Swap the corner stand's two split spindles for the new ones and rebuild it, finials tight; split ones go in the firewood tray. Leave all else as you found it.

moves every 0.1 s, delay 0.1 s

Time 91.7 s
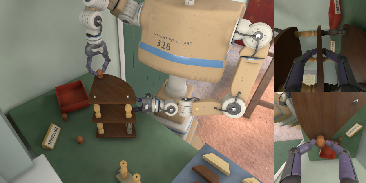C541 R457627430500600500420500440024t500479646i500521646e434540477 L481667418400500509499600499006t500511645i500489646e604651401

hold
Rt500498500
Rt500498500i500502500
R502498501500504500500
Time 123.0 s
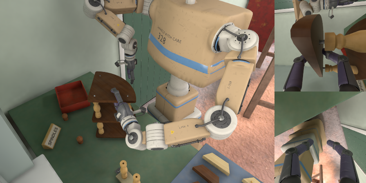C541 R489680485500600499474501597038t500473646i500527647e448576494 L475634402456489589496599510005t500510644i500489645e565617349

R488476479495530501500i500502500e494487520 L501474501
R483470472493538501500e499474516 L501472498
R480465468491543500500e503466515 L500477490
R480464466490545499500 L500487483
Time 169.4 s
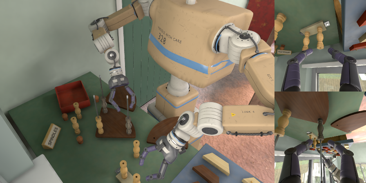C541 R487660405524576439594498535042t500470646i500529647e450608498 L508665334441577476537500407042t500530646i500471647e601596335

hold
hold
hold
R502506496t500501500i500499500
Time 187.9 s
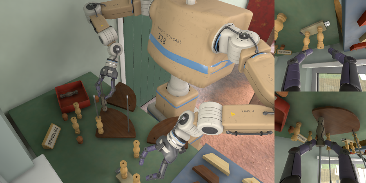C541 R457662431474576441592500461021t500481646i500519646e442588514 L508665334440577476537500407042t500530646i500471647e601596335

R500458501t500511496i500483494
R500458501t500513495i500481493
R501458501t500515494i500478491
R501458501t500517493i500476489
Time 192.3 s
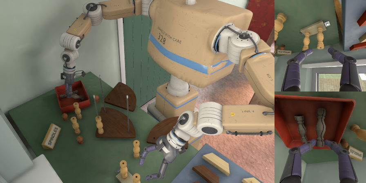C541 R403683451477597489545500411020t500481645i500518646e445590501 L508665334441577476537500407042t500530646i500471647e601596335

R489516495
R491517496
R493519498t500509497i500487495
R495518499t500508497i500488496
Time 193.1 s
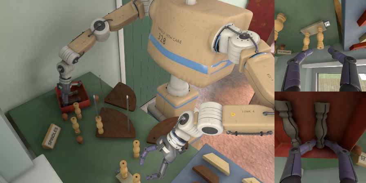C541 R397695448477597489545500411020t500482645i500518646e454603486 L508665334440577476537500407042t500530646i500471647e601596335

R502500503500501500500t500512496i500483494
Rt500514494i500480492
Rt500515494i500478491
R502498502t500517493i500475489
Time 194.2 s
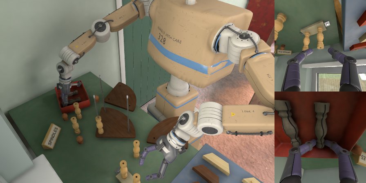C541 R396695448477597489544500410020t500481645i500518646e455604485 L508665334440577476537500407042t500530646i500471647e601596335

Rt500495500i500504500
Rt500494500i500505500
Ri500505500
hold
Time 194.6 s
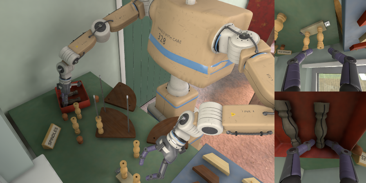C541 R396695448477597489544500410032t500475645i500523646e455604485 L508665334441577476537500407042t500530646i500471647e601596335

hold
R503491503
R503482504t500500501
R502471504
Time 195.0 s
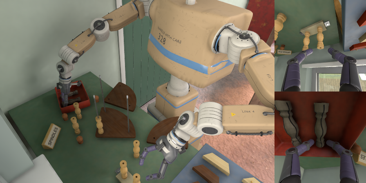C541 R397692448476597489544500410034t500474646i500525646e452601488 L508665334440577476537500407042t500530646i500471647e601596335

R502464503
R503467502
R503474502
R502485502
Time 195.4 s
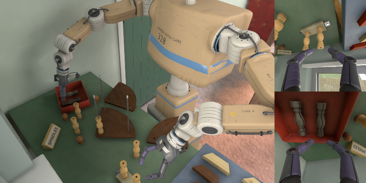C541 R397679448476596489544500410034t500474646i500525646e448591494 L508665334440577476537500407042t500530646i500471647e602596335

hold
hold
hold
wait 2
R502499503
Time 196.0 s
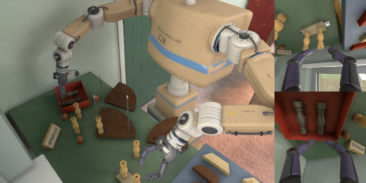C541 R397677448477597489544500410034t500474646i500525646e448590494 L508665334440577476537500407042t500530646i500471647e601596335

hold
hold
hold
R502499502 L495504499t500499500i500503499
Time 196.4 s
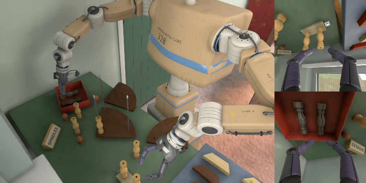C541 R397677449477597489544500410034t500474646i500525646e447590495 L508665334440577476537500407042t500530646i500471647e601596335

L490510496t500492498i500512497
L488513496t500497500i500506499
L489512496t500490497i500515496
L490511497t500502501i500495501
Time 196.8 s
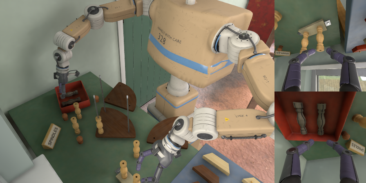C541 R397678449477597489544500410034t500474646i500525646e447590495 L503670332441577476537500407028t500525645i500480645e597599335

L492509498i500494502
L496504500
hold
hold
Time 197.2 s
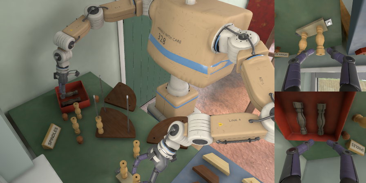C541 R397678449477597489544500410034t500474646i500525646e447590495 L501673331441577476537500407036t500527646i500474647e595601336

Li500499500
hold
hold
hold
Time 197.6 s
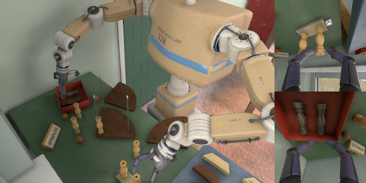C541 R397678449477597489544500410034t500474646i500525646e447590495 L501673331441577476537500407037t500527646i500474647e595601336

L501498501
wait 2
Lt500496500i500505500
hold
Lt500496500i500505500
Lt500496500i500505500
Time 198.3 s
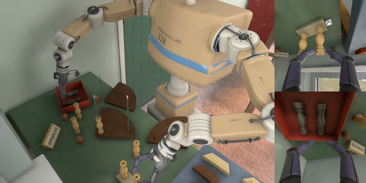C541 R397678449477597489544500410034t500474646i500525646e447590495 L501673331441577476537500407029t500523646i500478647e595601336

Lt500496500i500505500
Lt500496500i500505500
Lt500496500i500505500
Lt500497499i500506498
Lt500490496i500517493
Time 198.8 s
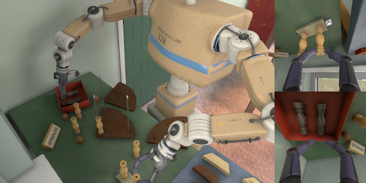C541 R397678449477597489544500410034t500474646i500525646e447590495 L501673331441577476537500407022t500519646i500481647e595601336

Lt500483492i500526487
Lt500481492i500527487
Lt500481492i500528487
hold
L500497501
L500494501
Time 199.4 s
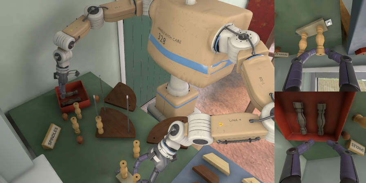C541 R397678449477597489544500410034t500474646i500525646e447590495 L501673331441577476537500407019t500518645i500483646e595601336

L501487501
L501481501
L501480501
L500482501
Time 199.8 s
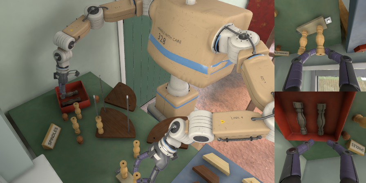C541 R397678449477597489544500410034t500474646i500525646e447590495 L501667331440577476537500407019t500518645i500483646e596598335

L500488501
hold
hold
hold
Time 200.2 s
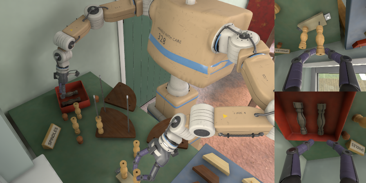C541 R397678449477597489544500410034t500474646i500525646e447590495 L501664331441577476537500407019t500518645i500483646e596597335

R505493496493503501500 L501490504
R509487490484506503500 L503481508500502500500
R512480484476508504500 L504472516500504500500
R514477479470510504500 L503469524500506499500
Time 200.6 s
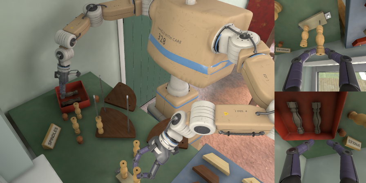C541 R399674445473593476539488409034t500474646i500525646e443589510 L501659333440577477535500406019t500518645i500483646e596594334

R515474476466510502500 L496470530500506498500
R516474475464510500500e501517546 L488472537500507498500e471485499
R518475476464508498500 L481472543500508499500e463484500
R522478479464506497500 L479472547500509499500e458483503
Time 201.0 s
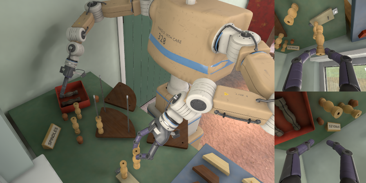C541 R406663433465572440526446420034t500474646i500525646e443596529 L498647347439577483526499403019t500518645i500483646e587588334

R529482486466504496500 L478471549501509499500e455480507
R536487494470502496500 L478471548500509499500e455471512
R544495504474500496500 L478471549500509499500e458463516
R549502513480498496500 L479471548500509500500e463464519
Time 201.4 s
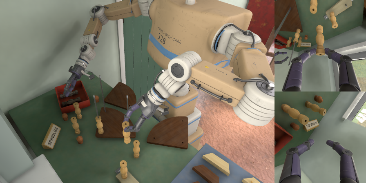C541 R419656428465541416518415451034t500475646i500525646e448608541 L488635368438578491513499401018t500518645i500483646e568576339

R553508521485497496500 L478471548500509500500e465466523
R555512526488497497500 L478471548500509500500e468469525
R553514529491499498500 L479472547501509500500
R553515532492500498500 L479471547501509501500
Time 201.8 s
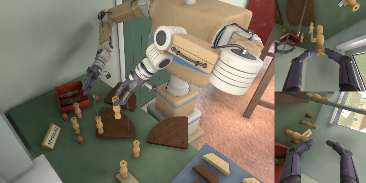C541 R443660439469525408513405470034t500475646i500525646e456617552 L477622391438578501498500400018t500518645i500483646e554562350

R550515536492503498500 L478471547500509501500
R547515538492506498500 L479471547500509501500
R545516542492508498500 L479471547500510501500
R543515544493510499500e534525512 L479472546500509502500
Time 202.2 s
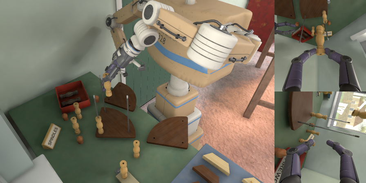C541 R460666453465517408507403479034t500475646i500525646e469626560 L468611409438578508486500401018t500518645i500483646e543555363

R543516545493511499500e539525511 L480473543501508502500
R543516545492511499500e550524516 L483476539501508502500
R544515543492509499500e558519520 L489484527500506501500
R544516541493508499500e563513519 L493492517500503501500
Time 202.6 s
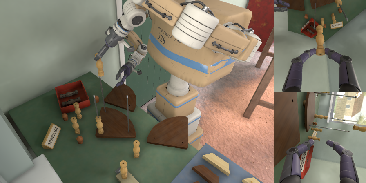C541 R477673473451509413502401489034t500475646i500525646e489635568 L459601427438577516474500403018t500518645i500483646e537550376

R541515537493507499500e561508515 L497501508
R536515532494506499500e558505509 L500507501
R526519522496504500500e550505502 L502506499
R517525514497503500500e543507494
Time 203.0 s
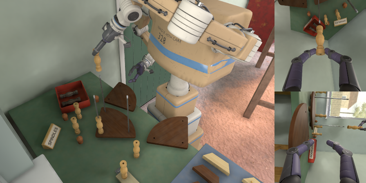C541 R493681488443501418500400499034t500475646i500525646e512637572 L458603430438577517473499404018t500518645i500483646e535551377

R509533507e538511486
R504536503e533513480
R501532501e524512479
R501524500e515510481
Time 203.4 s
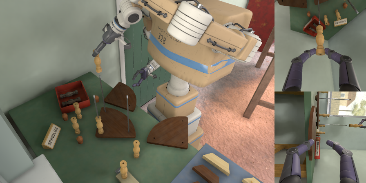C541 R495693491442499418500400501034t500475646i500525646e527643564 L458603430438577517473499404018t500518645i500483646e535551377

R501513500501500499500e507506489
hold
hold
hold
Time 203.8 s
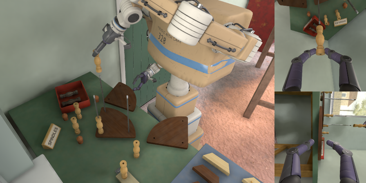C541 R495699491442500418499400500034t500475646i500525646e529644562 L458603430438577517473499404018t500518645i500483646e535551378

R501499499
hold
R500499498 L502499499
R500499497 L502499498
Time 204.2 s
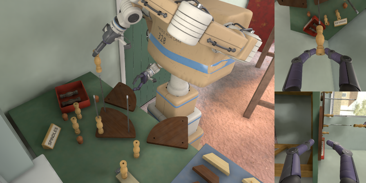C541 R495699490442500418499400500034t500475646i500525646e528644562 L458603430438577517473499404018t500518645i500483646e535551377

hold
hold
hold
L502504500500501501500
L502509501
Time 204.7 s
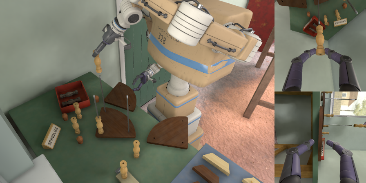C541 R495699490442500418499400500034t500475646i500525646e528644561 L458604430438576517472499404018t500518645i500483646e535552377

L502510500
L502508500
L502506500
L501504500
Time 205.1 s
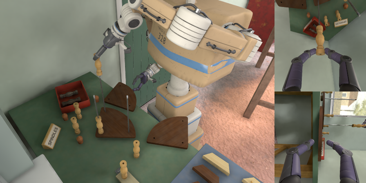C541 R495699490442500418499400500034t500475646i500525646e528644561 L458608430438576517472499404018t500518645i500483646e534555376

L501503500
L502503500
hold
hold
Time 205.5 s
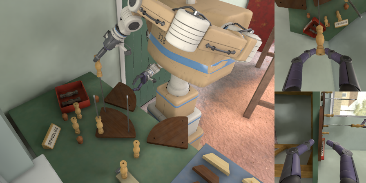C541 R495699490442500418499400500034t500475646i500525646e528644561 L458610430438576517472499404018t500518645i500483646e534556376

L501499499
hold
L502500500
L502509500
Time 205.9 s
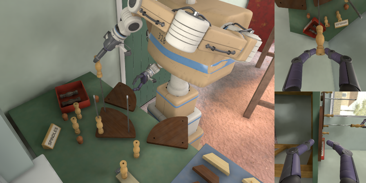C541 R495699490442500418499400500034t500475646i500525646e528644561 L458610430438576517472499404018t500518645i500483646e534556375

L502520500
L501528499
L501532499e496518495
L502533500e496519496
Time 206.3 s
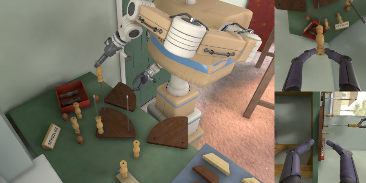C541 R495699490442500418499400500034t500475646i500525646e528644561 L458620430438576517472499404018t500518645i500483646e532562374

L503534500e495522497
L502533500e496522497
L501534500e497523497
L501534500e497525498
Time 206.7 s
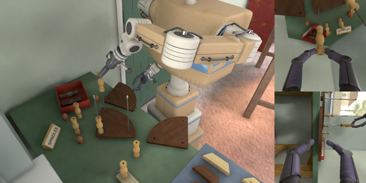C541 R495699490442500418499400500034t500475646i500525646e528644562 L458635430438576517472499404018t500518645i500483646e530572373

L502534499e498524498
L502534499e498523499
L502534500e498524499
L502534500e499523500
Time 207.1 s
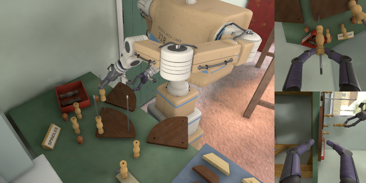C541 R495699490442500418499400500034t500475646i500525646e528644561 L458651430438576517472499404018t500518645i500483646e529582373

L502533500
L502530500
L502525500
L501517500
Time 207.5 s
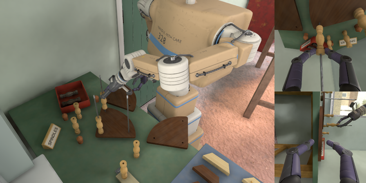C541 R495699490442500418499400500034t500475646i500525646e528644561 L458666430438576517472499404018t500518645i500483646e529591374

L501511500
hold
L502500499
hold
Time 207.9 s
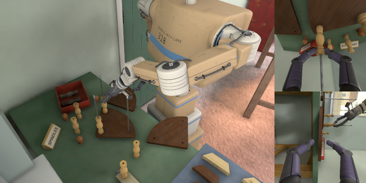C541 R495699490442500418499400500034t500475646i500525646e528644561 L458669430438576517472499404018t500518645i500483646e529594374

Li500527488
Lt500485494i500520491
Lt500495499i500507498
Lt500501500i500499500
Lt500503500i500497500
Lt500505500i500495500
Lt500510500i500490500
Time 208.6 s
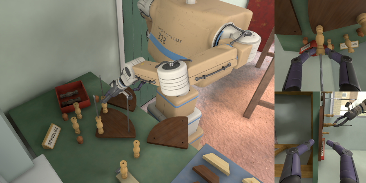C541 R495699490442500418499400500034t500475646i500525646e528644561 L458669430438576517472499404024t500521646i500481646e529594374

Lt500508500
Lt500504500i500494500
Li500498500
hold
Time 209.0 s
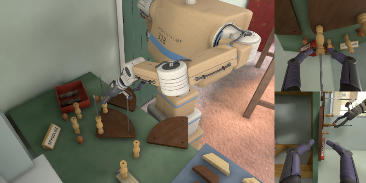C541 R495699490442500418499400500034t500475646i500525646e528644561 L458669430438576517472499404040t500528646i500472647e529594374

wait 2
L508490498
L515480495
L519473489501499500500
L520468483501497500500
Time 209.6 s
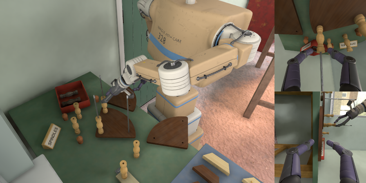C541 R495699490442500418499400500034t500475646i500525646e528644561 L463662428437576517473500404040t500528646i500472647e531589369

L514465473500495499500e511471481
L509464464499492498500
L506464458500490498500
L506462454500490499500
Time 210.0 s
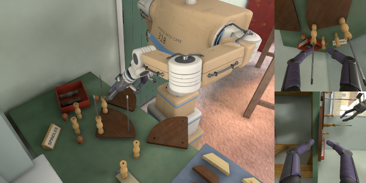C541 R495699490442500418499400500034t500475646i500525646e528644561 L467650416437577512481500402040t500528646i500472647e537578361

L507464452500490499500
L509468450500489499500
L512480451500488499500
L515491452500488499500e525491482
